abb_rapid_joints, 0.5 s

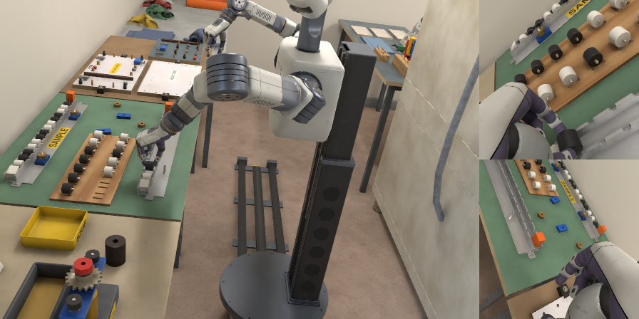R joints 102 107 -80 117 114 -78 -27, 355 -440 225, 0 0 -100, 77 64 0, 25, tips 15 19 124, 15 75 125, 6 43 74, -10 40 66, -21 39 59. L joints -58 137 37 126 46 -50 101, 505 201 54, 0 0 -100, -100 0 0, 11, tips 15 -27 124, 16 -61 126, 7 -45 63, -10 -43 56, -22 -41 51. Torso joints 674. Base. Camera 301 1512 813, -5 -88 -48, -99 -1 12
T_ROB_R: MoveAbsJ [102.3,107.4,-79.8,117.4,114.3,-78.3,-27.5], vmax, fine, tool0;
T_ROB_R: g_MoveTo 24.7;
T_ROB_R: Set_thumb [14.6,19.4,124.0];
T_ROB_R: Set_index [15.3,74.8,125.3];
T_ROB_R: Set_middle [6.3,43.3,73.9];
T_ROB_R: Set_ring [-9.8,40.5,66.0];
T_ROB_R: Set_little [-21.2,38.7,59.2];
T_ROB_L: MoveAbsJ [-57.6,136.6,36.6,125.8,45.7,-50.5,101.1], vmax, fine, tool0;
T_ROB_L: g_MoveTo 10.7;
T_ROB_L: Set_thumb [15.0,-27.0,124.2];
T_ROB_L: Set_index [15.7,-60.7,125.8];
T_ROB_L: Set_middle [6.8,-44.7,63.1];
T_ROB_L: Set_ring [-10.0,-43.1,55.8];
T_ROB_L: Set_little [-21.8,-41.5,51.2];
Set_torso [673.6];
Set_base [0.0,0.0,0.0];

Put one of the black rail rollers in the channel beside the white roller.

T_ROB_R: Set_thumb [14.3,20.0,124.8];
T_ROB_R: Set_middle [6.3,43.7,73.7];
T_ROB_R: Set_ring [-9.9,40.5,66.2];
T_ROB_R: Set_little [-20.8,38.8,59.2];
T_ROB_L: MoveAbsJ [-58.7,136.3,36.5,125.1,44.4,-49.4,101.1], vmax, fine, tool0;
T_ROB_L: g_MoveTo 0.0;
T_ROB_L: Set_thumb [15.9,-42.4,120.2];
T_ROB_L: Set_index [17.5,-45.6,120.7];
T_ROB_L: Set_middle [6.8,-44.8,63.0];
T_ROB_L: Set_ring [-10.1,-43.4,55.6];
T_ROB_L: Set_little [-21.2,-40.8,51.3];
